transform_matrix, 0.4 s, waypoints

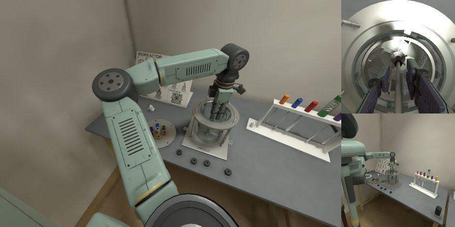R 684 -2 951, 0 -1 -100, -94 -35 0, 30. Base. Head 22 45. Camera 232 30 1351, 66 26 -70, 37 -93 0
matrix: 0.350 -0.937 0.001 0.684 -0.937 -0.350 -0.007 -0.002 0.007 0.002 -1.000 0.951; gripper: 0.030
base: 0.000 0.000 0.000
head: 0.378 0.778

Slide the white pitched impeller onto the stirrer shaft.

matrix: 0.350 -0.937 0.000 0.684 -0.937 -0.350 -0.007 -0.002 0.007 0.003 -1.000 1.028
